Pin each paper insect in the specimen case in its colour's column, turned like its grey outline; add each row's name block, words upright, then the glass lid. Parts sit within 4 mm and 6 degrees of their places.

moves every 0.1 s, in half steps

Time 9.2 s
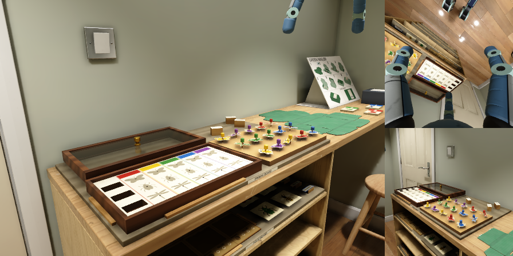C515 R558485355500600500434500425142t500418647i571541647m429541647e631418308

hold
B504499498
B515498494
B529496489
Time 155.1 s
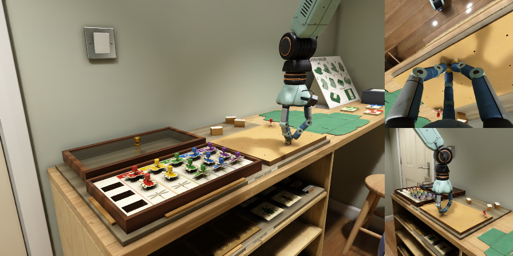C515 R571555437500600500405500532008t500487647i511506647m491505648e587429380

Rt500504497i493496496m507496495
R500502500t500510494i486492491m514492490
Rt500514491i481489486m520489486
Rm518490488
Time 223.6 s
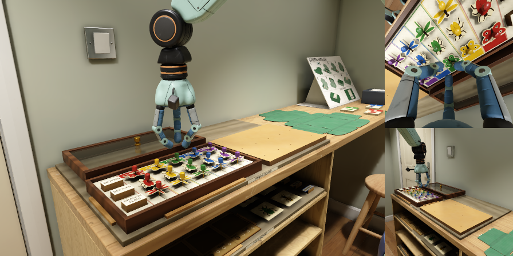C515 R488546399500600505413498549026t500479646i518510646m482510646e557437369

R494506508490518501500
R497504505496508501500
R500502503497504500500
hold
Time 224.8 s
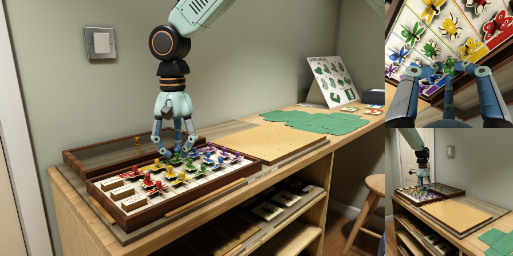C515 R488553401500600501418500557026t500479646i518510646m482510646e553440372

R500510500
hold
hold
Rt500504500i497498500m504498500
hold
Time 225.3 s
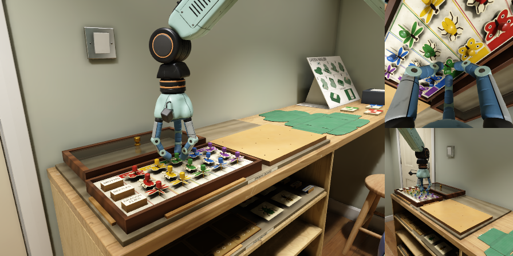C515 R488554400500600501418500557025t500479646i518510646m482510646e553441372

Rt500504500i496498500m504498500
Rt500504500i496498500m504498500
Rt500504500m504498500
Rt500504500i496498500m504498500
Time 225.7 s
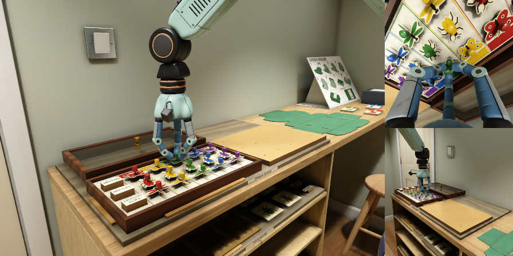C515 R488554400500600501418500557015t500485646i513508646m487508647e553441372

Rt500504500i496498500m504497500
Rt500504500i496498500m504497500
Rt500501500i499500500m501499500
Rt500505497i493496496m508496495
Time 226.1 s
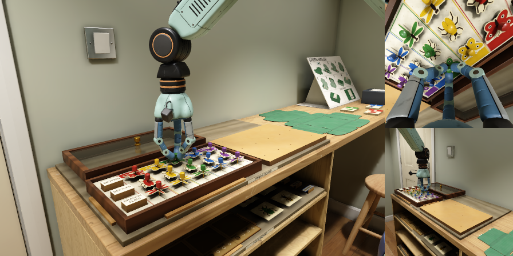C515 R488553400500600501418500557009t500488647i511506647m490506648e553441372

Rt500511494i486492491m515492490
Rt500514492i482489487m519489487
Ri482490488m517490488
hold
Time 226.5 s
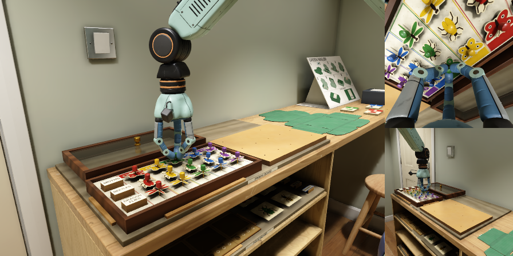C515 R488554400500600501418500557005t500490646i510505646m491505646e553441372

hold
R500498500
R500494500
R500494500
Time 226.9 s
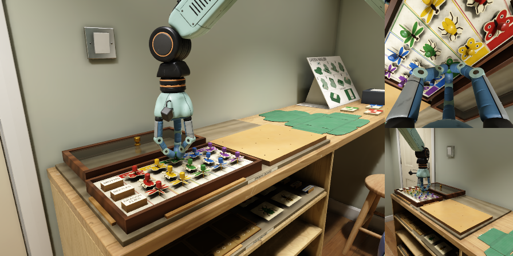C515 R488553400500600501418500557005t500490646i510505646m491505646e553440372

R500494500
hold
R500498500
R500498500
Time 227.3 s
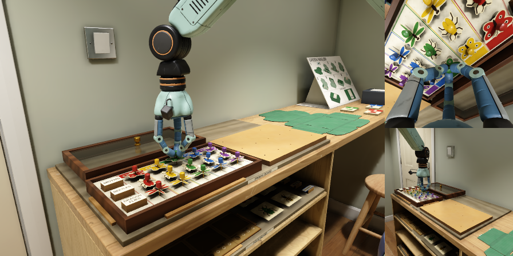C515 R488552400500600501418500557005t500490646i510505646m491505646e553440372

hold
hold
hold
R500500500501498501500
R501502499501496501500
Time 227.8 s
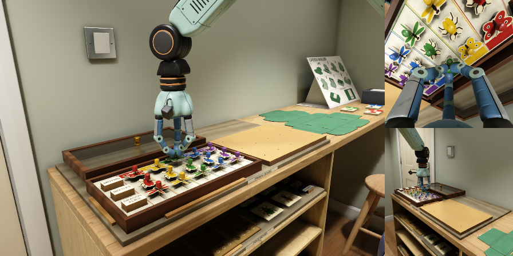C515 R488552401500600501417499556005t500490646i510505646m491505646e554440372

R503504500501498501500
R501508501
R500508503
R500508503
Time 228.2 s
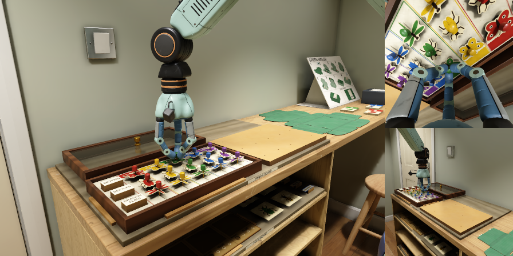C515 R488553401499600501417498556005t500490646i510505646m491505646e553440372

hold
R500502500t500510495i487493492m513493492
Rt500503499i495497498m505497498
Rt500499500i501500500m499500500
R500502500t500497500i503502500m497501500
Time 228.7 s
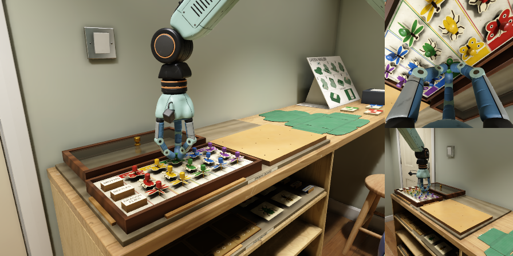C515 R488554401499600501417498556009t500488646i511506646m490506647e553440372

Rt500497499m498502499
hold
Rt500499500m498501500
Rt500499501m498501501
Rt500498501i501501501m498501501
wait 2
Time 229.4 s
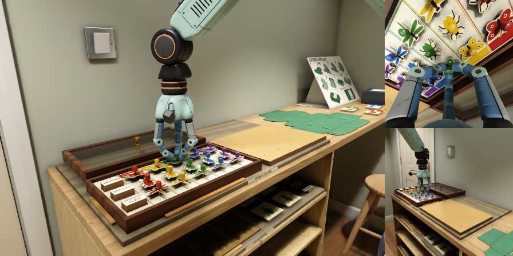C515 R488554401499600501417498556016t500484646i514508646m486508646e553440372

R500492500
R500484500t500495500i504503500m495503500
R497474497
R491468492i504502500
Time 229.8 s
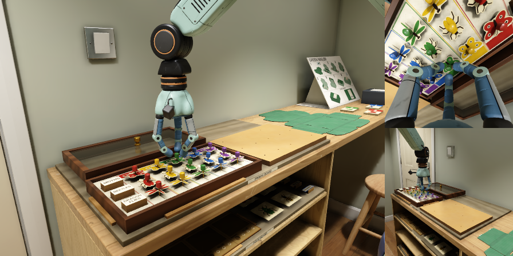C515 R488551401499600502417498556023t500480646i516510647m483510646e554439371

R478474482
R466484471
R450494459499500499500
R439498450
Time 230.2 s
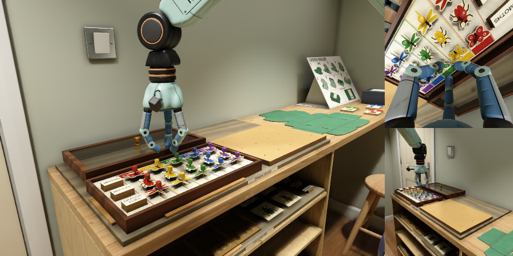C515 R481547394499600501417499556027t500479646i518511647m481511647e552440369

R436500447497502500500
R443500452
R454500461
R468500473500500500500
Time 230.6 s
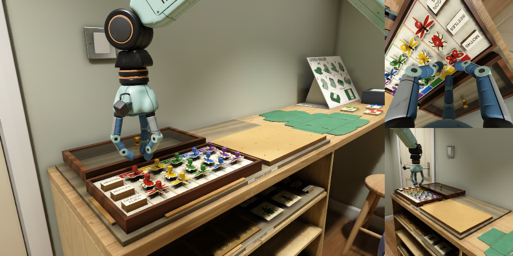C515 R468547384500600500417500556027t500479646i518511647m481511647e544445365

R484500485
R493500493
hold
R499500501
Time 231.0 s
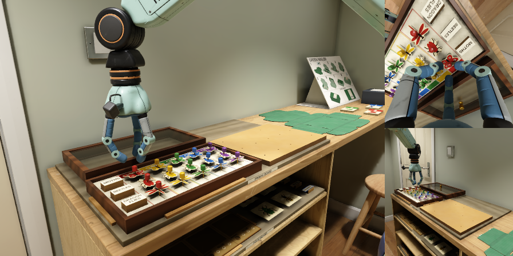C515 R466546381500600500417500557027t500479646i518511647m481511647e542446364

hold
hold
R500508500
R501516501
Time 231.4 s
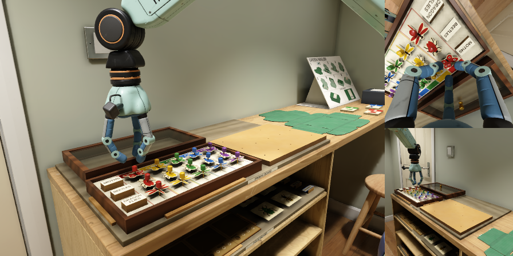C515 R466547382500600500418500557027t500479646i518511647m481511647e542447364

R501524501499500499500
R501526501
R500524500
R500518500
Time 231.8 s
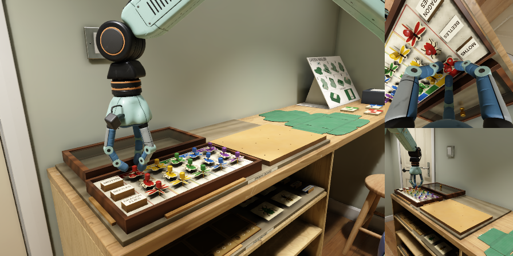C515 R466552382501600500418501557027t500479646i518511647m481511647e540449365

hold
R500502500
Rt500505500i495497500m504498500
hold
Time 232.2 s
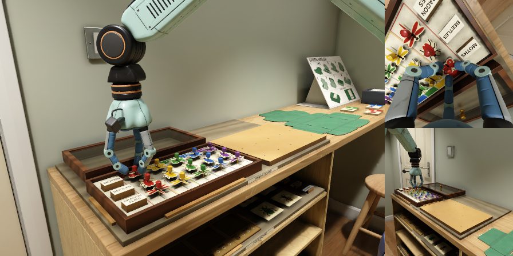C515 R466553382500600500418501557025t500480646i517510647m482511647e540449365

Rt500505500m504497500
Rt500505500i495497500m504497500
Rt500505500i495497500m504497500
Rt500505500i495497500m505498500
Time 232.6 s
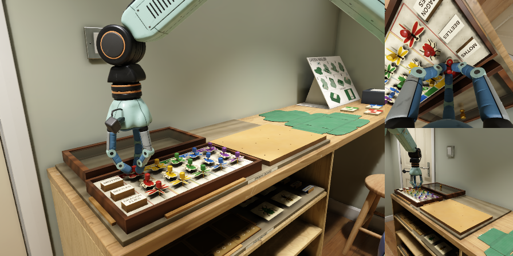C515 R466553382500600500417501557012t500487647i511507647m487507647e540449365

Rt500505500i495497500m505498500
Rt500501500i498499499m502499499
Rt500505497i491495495m508495495
Rt500511493i484491489m515491490
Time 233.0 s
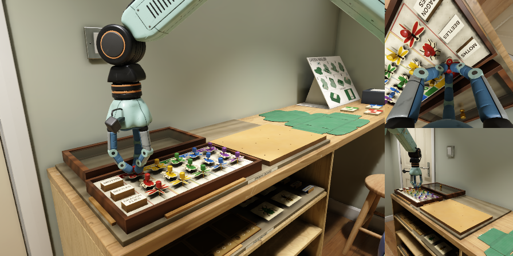C515 R466553382500600500418501557007t500489647i509505647m489506647e540449365

Rt500515491i480489486m519489487
Rt500514492i481489487
hold
hold
R500498500
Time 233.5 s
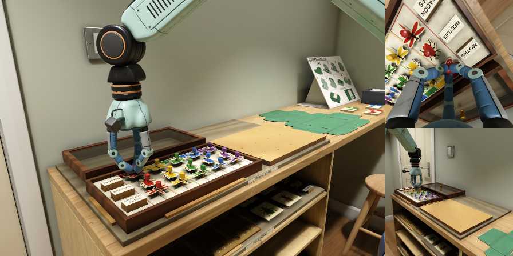C515 R466553382500600500417501557005t500490646i508505646m490506646e540449365

R500496500
R500494500
R500494500
R500494500
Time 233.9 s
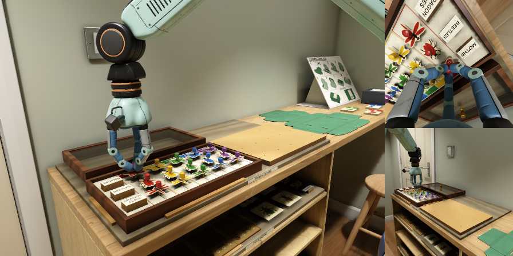C515 R466552382500600500418501557005t500490646i508505646m490506646e540449365

hold
hold
hold
R500500500503500500500
R500500497506500500500
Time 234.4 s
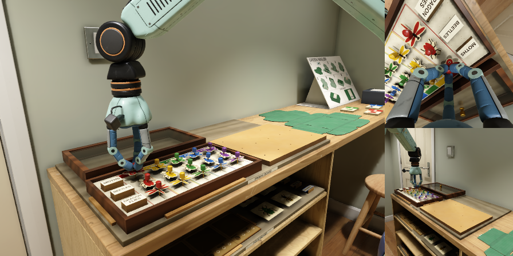C515 R466552382500600500417500557005t500490646i508505646m490506646e541449365

R502500496507500502500
R502502496507500502500
R500504500
R500508503
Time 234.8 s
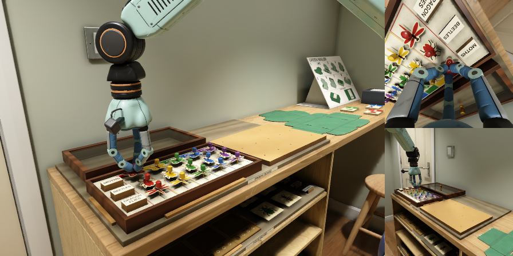C515 R466553382499600505418497556005t500490646i508505646m490506646e541448364

R500510503
R501508501
R501504501
Rt500510495i486493491m514492492
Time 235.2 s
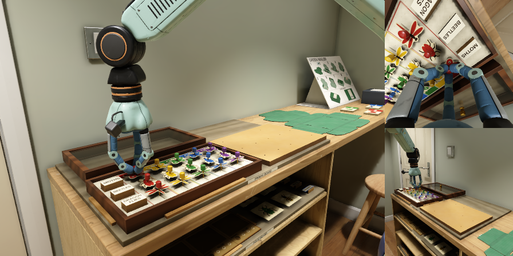C515 R466554382499600505418497556005t500490646i509505646m490506646e540448364

Rt500503498i495497497m505497497
Rt500499500i501500500m499500500
R500502500t500497500i503501500m497502500
Rt500496500i503502500m497502500
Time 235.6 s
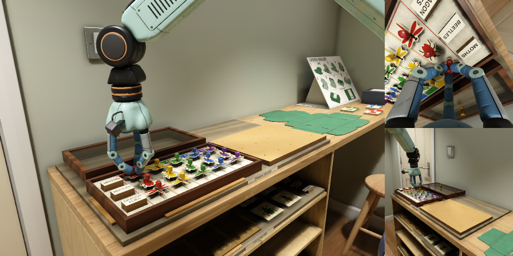C515 R466554382499600505418497556009t500488646i510505647m488507646e540448364

Rt500497500
Ri503502500m499500500
Rt500499500
Rt500499500m500501500
Rm500501500
